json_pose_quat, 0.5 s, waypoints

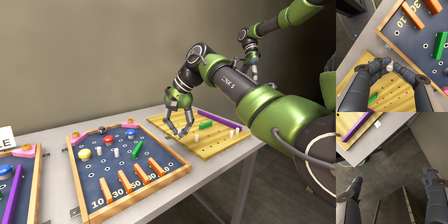R 684 -52 186, 0 0 -100, 100 0 0, 126, tips 0 -75 146, 12 74 147, -12 74 147. L 336 352 86, -1 -3 -100, 34 94 -3, 2, tips 0 9 145, 12 -10 146, -12 -10 146. Base. Camera -129 412 336, 93 -5 -36, -5 -100 0
{"right": {"position": [0.684, -0.052, 0.186], "rotation": [0.000, -0.707, -0.707, 0.001], "gripper": 0.126, "thumb": [0.000, -0.075, 0.146], "index": [0.012, 0.074, 0.147], "middle": [-0.012, 0.074, 0.147]}, "left": {"position": [0.336, 0.352, 0.086], "rotation": [0.001, -0.174, -0.985, 0.017], "gripper": 0.002, "thumb": [0.000, 0.009, 0.145], "index": [0.012, -0.010, 0.146], "middle": [-0.012, -0.010, 0.146]}, "base": [0.000, 0.000, 0.000]}

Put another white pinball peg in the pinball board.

{"right": {"position": [0.684, -0.052, 0.185]}, "left": {"position": [0.291, 0.531, 0.072], "rotation": [0.003, -0.174, -0.984, 0.029], "gripper": 0.000, "thumb": [0.000, 0.002, 0.142], "index": [0.012, -0.003, 0.144], "middle": [-0.012, -0.005, 0.144]}}
